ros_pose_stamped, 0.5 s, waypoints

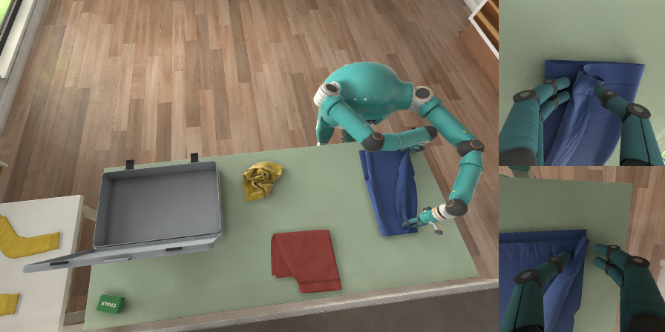R 264 279 30, -13 21 -97, -15 96 23, 34, tips 0 -26 146, 12 25 147, -12 25 147. L 680 177 34, 11 -31 -94, 15 -93 33, 36, tips 0 27 146, 12 -26 146, -12 -26 147. Base. Camera 952 -603 1269, -42 -1 -91, -3 100 0
right_pose: {position: {x: 0.2639, y: 0.2790, z: 0.0304}, orientation: {x: 0.082, y: -0.989, z: -0.112, w: 0.058}}
right_gripper: {position: 0.0336}
right_thumb: {thumb_x: 0.0000, thumb_y: -0.0259, thumb_z: 0.1458}
right_index: {index_x: 0.0115, index_y: 0.0251, index_z: 0.1468}
right_middle: {middle_x: -0.0115, middle_y: 0.0246, middle_z: 0.1466}
left_pose: {position: {x: 0.6796, y: 0.1770, z: 0.0341}, orientation: {x: 0.982, y: 0.081, z: 0.041, w: 0.164}}
left_gripper: {position: 0.0357}
left_thumb: {thumb_x: 0.0000, thumb_y: 0.0270, thumb_z: 0.1457}
left_index: {index_x: 0.0115, index_y: -0.0257, index_z: 0.1465}
left_middle: {middle_x: -0.0115, middle_y: -0.0260, middle_z: 0.1467}
base: {forward: 0.0000, left: 0.0000, turn_left: 0.000}

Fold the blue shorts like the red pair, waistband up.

right_pose: {position: {x: 0.2656, y: 0.2915, z: 0.0434}, orientation: {x: 0.079, y: -0.986, z: -0.134, w: 0.056}}
right_thumb: {thumb_x: 0.0000, thumb_y: -0.0260, thumb_z: 0.1457}
right_index: {index_x: 0.0115, index_y: 0.0246, index_z: 0.1468}
right_middle: {middle_x: -0.0115, middle_y: 0.0247, middle_z: 0.1465}
left_pose: {position: {x: 0.6678, y: 0.2434, z: 0.0346}, orientation: {x: 0.990, y: 0.081, z: 0.036, w: 0.112}}
left_gripper: {position: 0.0360}
left_thumb: {thumb_x: 0.0000, thumb_y: 0.0271, thumb_z: 0.1457}
left_index: {index_x: 0.0115, index_y: -0.0259, index_z: 0.1465}
left_middle: {middle_x: -0.0115, middle_y: -0.0262, middle_z: 0.1468}
base: {forward: 0.0000, left: 0.0001, turn_left: 0.000}
